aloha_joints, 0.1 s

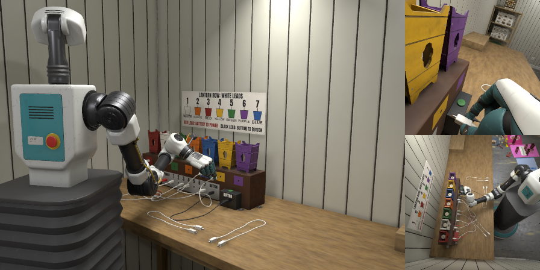R joints 29 1 77 -55 -104 110, 494 -392 126, 26 -37 -89, -49 -85 21, 2, tips 18 33 125, 16 55 126, 7 45 63, -11 43 56, -22 42 51. Torso joints 415. Base. Camera -998 -679 530, 97 21 -14, 22 -98 0
[0.502, 0.021, 1.351, -0.959, -1.813, 1.916, 0.02, 0.018, 0.033, 0.125, 0.016, 0.055, 0.126, 0.007, 0.045, 0.063, -0.011, 0.043, 0.056, -0.022, 0.042, 0.051, 0.415, 0.000, 0.000, 0.000]

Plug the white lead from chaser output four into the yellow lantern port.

[0.518, 0.027, 1.327, -0.950, -1.805, 1.920, 0.00, 0.019, 0.045, 0.122, 0.018, 0.044, 0.122, 0.007, 0.045, 0.063, -0.011, 0.043, 0.055, -0.021, 0.041, 0.051, 0.415, 0.000, 0.000, 0.000]
